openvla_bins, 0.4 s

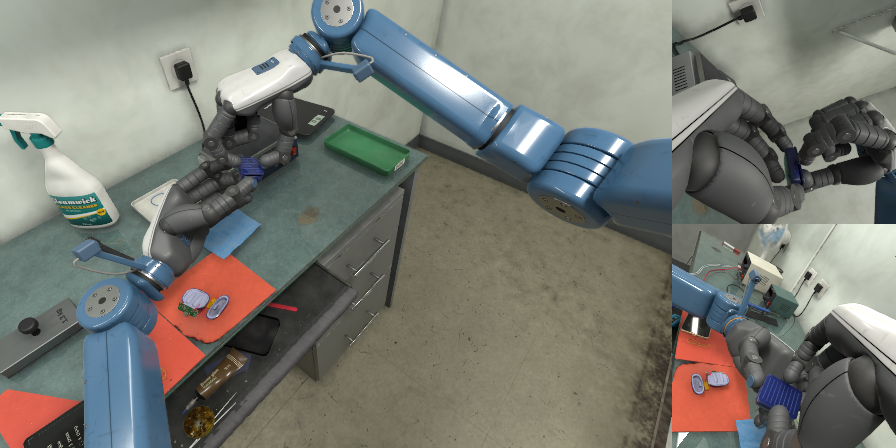R -151 -98 641, -23 80 55, -88 7 -48, 17, tips 24 39 155, 24 91 157, 9 63 89, -15 61 79, -31 59 72. L -162 -79 635, 86 -50 7, 40 58 -71, 26, tips 20 -44 176, 30 -108 178, 6 -75 174, -18 -88 172, -39 -92 155. Camera 611, 0 -69 -72

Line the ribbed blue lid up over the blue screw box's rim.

129 124 125 128 128 128 42 127 126 128 127 131 128 128 127 134 128 125 132 128 126 130 128 128 128 128 128 128 21 128 128 128 128 128 128 128 128 128 128 128 128 128 128 128
